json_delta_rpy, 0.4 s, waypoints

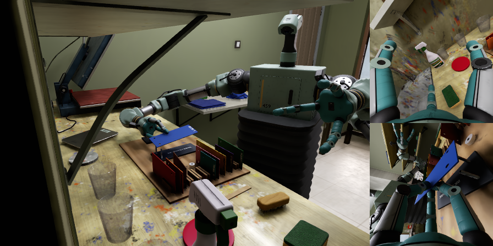R 453 -330 88, -2 99 -10, -18 -10 -98, 0, tips 0 -11 146, 5 3 146, -6 3 146. L 541 197 287, 91 -40 -8, -41 -90 -16, 142, tips 0 82 147, 71 -41 147, -71 -41 147. Base. Camera 1116 298 445, -74 -59 -32, -62 78 -1

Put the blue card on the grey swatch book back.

{"right": {"position": {"x": -2.2, "y": 2.0, "z": -8.9}, "rotation": {"roll": 3.1, "pitch": -1.1, "yaw": -0.4}, "thumb": {"thumb_x": 0.0, "thumb_y": 11.4, "thumb_z": -5.8}, "index": {"index_x": -15.0, "index_y": -8.8, "index_z": -10.4}, "middle": {"middle_x": 14.9, "middle_y": -8.2, "middle_z": -10.0}}, "left": {"position": {"x": 0.3, "y": 0.2, "z": -0.2}, "rotation": {"roll": 0.0, "pitch": -0.1, "yaw": 0.0}}, "base": {"forward": 0.1, "left": 0.1, "turn_left": 0.0}}
